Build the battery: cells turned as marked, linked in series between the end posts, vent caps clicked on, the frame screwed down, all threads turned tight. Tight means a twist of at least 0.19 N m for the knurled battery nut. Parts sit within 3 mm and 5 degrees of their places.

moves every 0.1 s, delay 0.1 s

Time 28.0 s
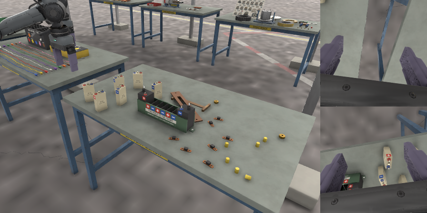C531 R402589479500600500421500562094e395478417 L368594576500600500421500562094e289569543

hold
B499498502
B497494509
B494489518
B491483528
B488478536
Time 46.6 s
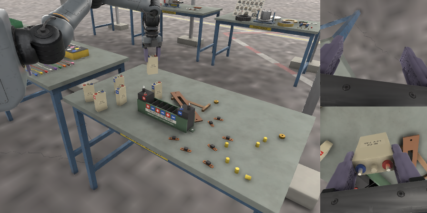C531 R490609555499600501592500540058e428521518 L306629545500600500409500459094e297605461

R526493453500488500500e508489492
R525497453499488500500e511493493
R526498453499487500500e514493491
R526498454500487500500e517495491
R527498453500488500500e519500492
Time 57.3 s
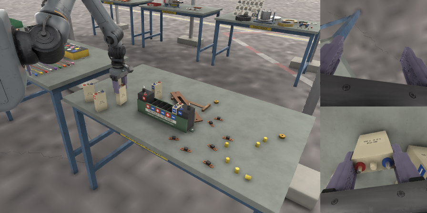C531 R446639531500600500453500412058e413503510 L305629545500600500409500459094e297605461

R520459488500474500500
R522459487500466500500e494478481
R521463487500461500500
R520465488500459500500
R520466488500459500500
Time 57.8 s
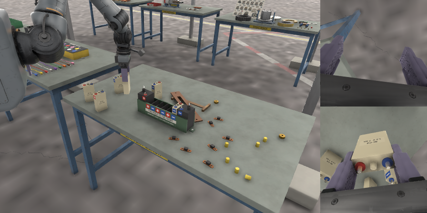C531 R457619524500600500515500401058e409493502 L306629545500600500409500459094e298605461

R521466487500459500500
R522467486500459500500
R526473484500459500500e502495494
R530480482500459500500e510499498
R533489480500459500500e516504504
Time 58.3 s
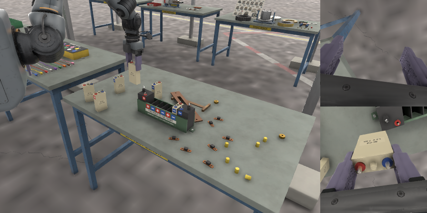C531 R470603516499600500580501440058e409490498 L305629545500600500409500459094e297605461

R535497479500459499500e521509508
R535502478500459500500
R535503477500459500500
R535504477500459500500
R535504478501459500500
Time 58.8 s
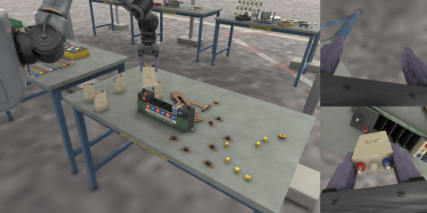C531 R489604503499600500599501514058e422497503 L305629545500600500409500459094e298605461

R535505479501459500500
R536505478500460499500e532516501
R537505476500464499500e534516497
R536506477500470500500e535516494
R528507482500482500500
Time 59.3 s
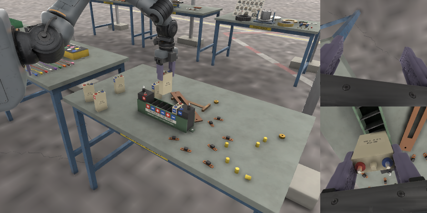C531 R509607491499600500567500574058e441506503 L305629545500600500409500459094e297605461

R518506489500492500500
R508503495
hold
R500499501
hold
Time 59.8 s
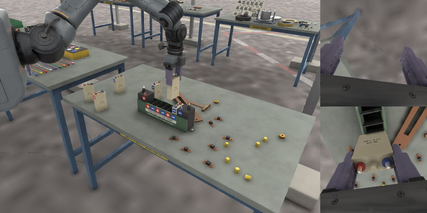C531 R514609488499600500562500578058e446509502 L305629545500600500409500459094e297605461

R500501500
R500511500
R500523501
R500529500
R500528500500500499500
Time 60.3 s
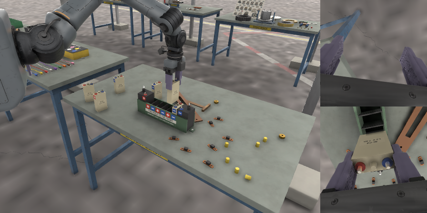C531 R514618488499600500562500578058e449513503 L305629545500600500409500459094e297605461

R500521500
R500514500
R500509500
R500507500
R501504501
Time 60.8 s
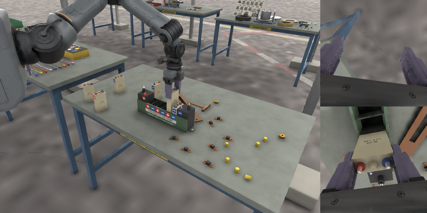C531 R514627488500600500562500578058e451517504 L305629545500600500409500459094e297605461

hold
R500499500
hold
R500500500
R500507500
R500517500
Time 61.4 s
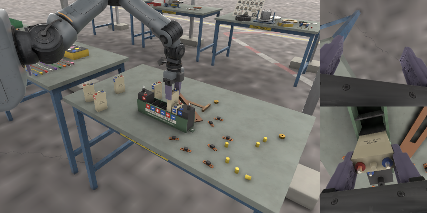C531 R514629488500600500562500578058e452518504 L305629546500600500409500459094e297605461

R500525500e511510497
R500527500
R500522500
R500516500
R500509500
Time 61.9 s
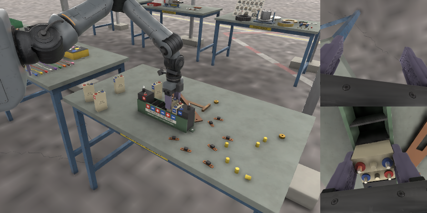C531 R514642488500600500562500578058e457524503 L305629546500600500409500459094e297605461

R500504501500500500510
hold
R500500500
hold
hold
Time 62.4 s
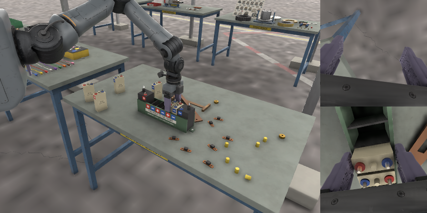C531 R514643488500600500562500578068e457525503 L306629546500600500409500459094e297605461

hold
R500488500
R500475500500500500508
R500462502
R499457505500501501500
R493472520500502501500
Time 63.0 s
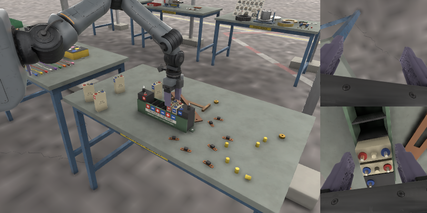C531 R513630489500600500562500578075e451518504 L306629546500600500409500459094e297605461

R487493536500503500500
R484507545500504500500e485496507
R483513548500504500500e488499507
R484512550500503500500e489501508
R483509550500503500500e489502508
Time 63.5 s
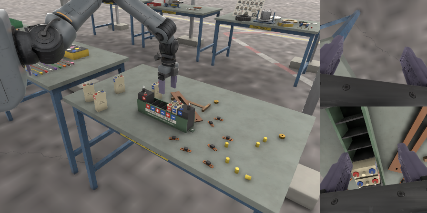C531 R506629510500600500567500574076e443515508 L306629545500600500409500459094e297604461

R483505551500504500500e489502507
R483502550500504500500e490502506
R484500547500503500500e492502505
R485500544500503500500
R489500534
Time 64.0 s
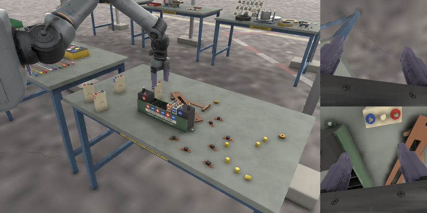C531 R497631537500600499572501570076e439517512 L306629546500600500409500459094e297605461

R492500522
R496500511
hold
R500500500501500500500
hold
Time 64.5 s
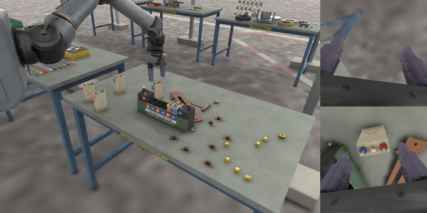C531 R494631545500600499573501569076e438518512 L306629546500600500409500459094e297605461

hold
R500509499
R500518499500499500500
R500522499
R500522500
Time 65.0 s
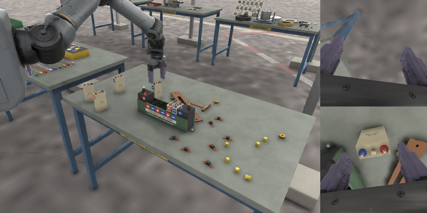C531 R494636545500600500572500569076e439522514 L306629546500600500409500459094e297605461

R500520500
R500516500
R500508500
hold
R500500500
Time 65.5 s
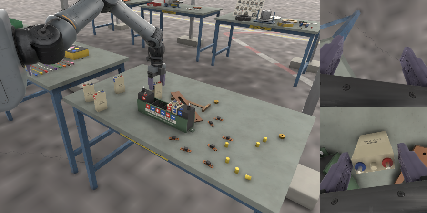C531 R494644545500600500572500569076e440527515 L306629546500600500409500459094e297605461

R500500500500500500460
R500500500500500500460
R500500500500500500460
hold
R500500500500500500460
R500500500500500500490
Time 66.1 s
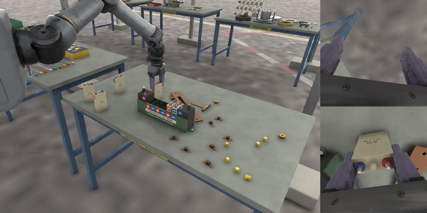C531 R494644545500600500572500569058e440527515 L306629546500600500409500459094e297605461

R500500500500500500490
R500500500500500500490
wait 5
R501489497
R502476492e496481494
R505465482500498500500e494473491
R509460472500497500500e492471489
R510459465500497500500e492472488
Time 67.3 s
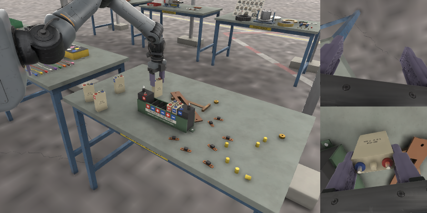C531 R495633539500600500571500571058e438517512 L305629546500600500409500459094e297605461

R510460463499496500500e493474488
R510462461499496500500e494477488
R511466459500496500500e496481488
R512474454500496500500e501486489
R513481451499497500500e505491490
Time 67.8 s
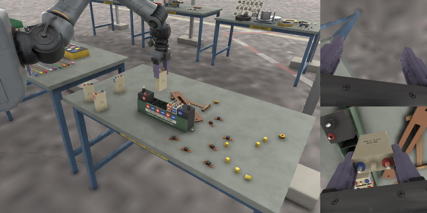C531 R501613517500600501566499575058e435505505 L305629546500600500409500459094e297605461

R514487451499497500500e509495492
R513492454500497500500e511499493
R509497466500498500500e511501495
R506501478e508502497
R503501490
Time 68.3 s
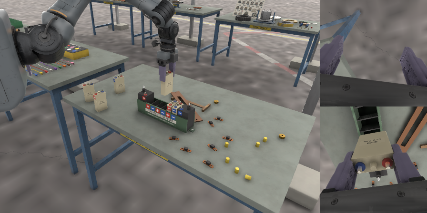C531 R507609494500600500562500578058e440504502 L306629545500600500409500459094e297605461

hold
hold
R500512501
R500524500
R500530499
